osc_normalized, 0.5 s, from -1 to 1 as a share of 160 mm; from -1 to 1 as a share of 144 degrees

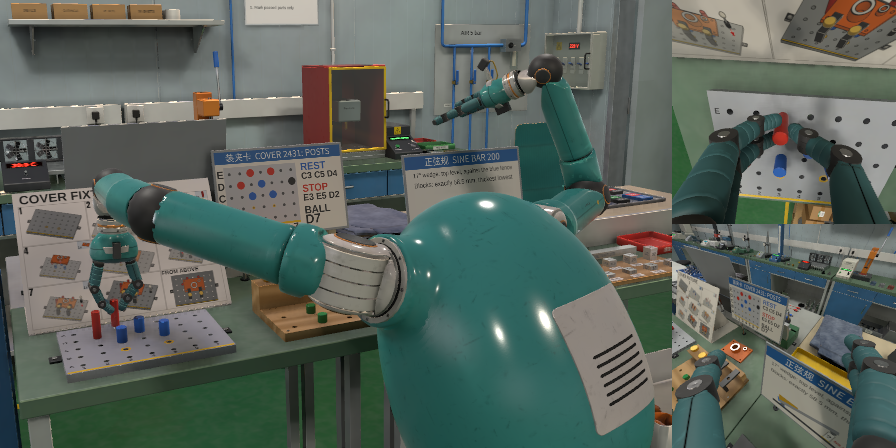R 405 -424 403, 88 21 -42, 28 -96 11, 126, tips 0 -75 146, 12 74 147, -12 74 147. L 665 309 66, 0 6 -100, -33 -94 -5, 6, tips 0 12 146, 12 -10 146, -12 -12 147. Base. Camera -642 956 547, 70 -67 -23, -70 -72 -1

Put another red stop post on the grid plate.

[0.000, 0.000, 0.000, 0.000, 0.000, 0.000, -1.00, 0.000, 0.000, 0.000, 0.000, 0.000, 0.000, 0.000, 0.000, 0.000, 0.001, 0.000, -0.033, 0.000, 0.000, 0.000, 0.85, 0.000, 0.039, 0.011, 0.000, -0.028, 0.007, 0.000, -0.043, 0.012, 0.000, 0.000, 0.000]
